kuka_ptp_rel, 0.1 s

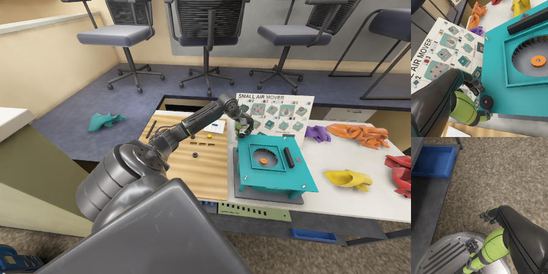R joints -31 14 0 63 85 -17 0, 141 -260 500, 16 70 -69, 55 -65 -53, 96, tips 15 -12 123, 21 106 124, 4 106 125, -13 107 122, -28 104 102. L joints 30 43 -16 93 52 -73 -4, 543 329 917, 0 0 -100, -95 32 0, 37, tips 19 -18 125, 24 -70 125, 6 -71 125, -10 -41 65, -21 -39 59. Torso joints 456. Base. Head 50 47. Camera 71 60 1425, 44 53 -73, 77 -64 0

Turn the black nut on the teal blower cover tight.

R: PTP_REL {A1 0.02, A2 -0.01, A3 0.04, A4 -0.06, A5 0.13, A6 -0.05, A7 -0.16}
L: PTP_REL {A1 -2.59, A2 0.92, A3 1.06, A4 3.10, A5 -0.64, A6 0.46, A7 2.01}
L: GRIP(32.4)
L: SET_thumb({thumb_x -0.9, thumb_y 0.0, thumb_z -0.4})
L: SET_index({index_x 0.3, index_y -1.5, index_z 0.6})
